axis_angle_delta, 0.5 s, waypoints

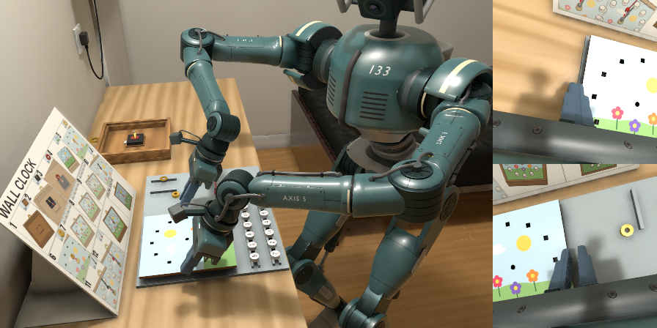R 514 -160 58, 45 -21 -87, -47 -88 -3, 11. L 627 39 54, 42 -28 -86, -50 -86 4, 0. Base. Camera 915 645 690, -50 -69 -52, -80 60 -3

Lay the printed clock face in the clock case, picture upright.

right position: 0.1 0.1 -1.6; rotation: 0.61 -0.77 0.20 0.1; gripper: 0.0
left position: -0.1 -0.1 -1.2; rotation: 0.64 0.77 0.00 0.7
base: 0.0 0.0 0.0
